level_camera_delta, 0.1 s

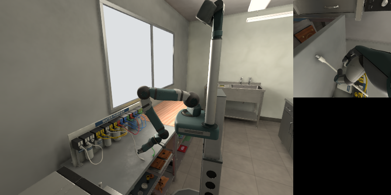R -72 683 961, -56 66 51, -67 0 -74, 16, tips 17 26 106, 17 69 108, 6 44 74. Base. Camera 768, -1 25 97, 100 4 0

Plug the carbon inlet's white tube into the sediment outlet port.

R502520499500500500501t500499500i500500500m500500500 B500500500
